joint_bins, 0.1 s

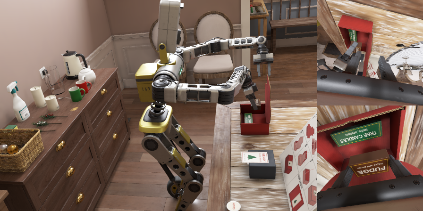R joints 83 2 -90 79 64 -84 80, 498 64 120, 34 -1 -94, 2 100 0, 83. L joints 86 45 -80 59 124 -84 -79, 561 235 218, 2 -67 -75, 100 -1 4, 44. Torso joints 378. Base. Camera 396 -1500 996, -25 85 -47, 97 20 -15

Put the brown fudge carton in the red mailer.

127 126 128 125 127 129 127 187 128 128 128 129 128 128 128 103 128 128 128 128
